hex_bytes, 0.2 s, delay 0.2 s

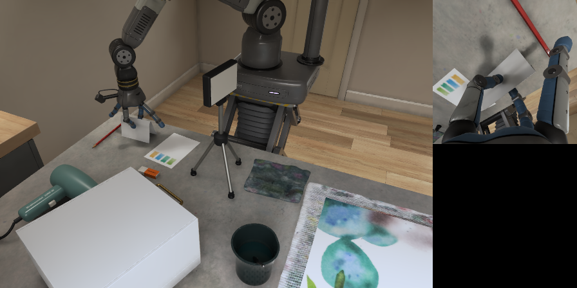R -260 571 891, 1 100 1, 39 -1 92, 15, tips 0 -13 123, 92 0 112, 0 15 124, -96 0 108. Camera 625, -1 59 80, 100 1 0

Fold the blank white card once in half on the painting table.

8097FF7E3800800800FFF8008227F47CA8008388007DE7EE81980080D
